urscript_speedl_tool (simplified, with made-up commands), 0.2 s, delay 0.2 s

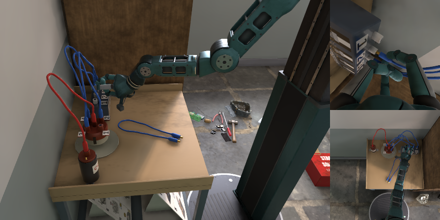R -237 585 868, -94 27 21, -25 -96 9, 21, tips 0 30 107, 12 7 150, -12 7 150. Base. Camera 705, 3 62 79, 100 -5 0

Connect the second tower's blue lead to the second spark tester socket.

speedl(in_tool([-0.001, -0.011, 0.002, 0.00, 0.00, 0.00]), a=5)
rq_move(244)
set_thumb([0.000, 0.000, 0.000])
set_index([0.000, 0.000, 0.000])
set_middle([0.000, 0.000, 0.000])
set_base([0.000, 0.000, 0.00])
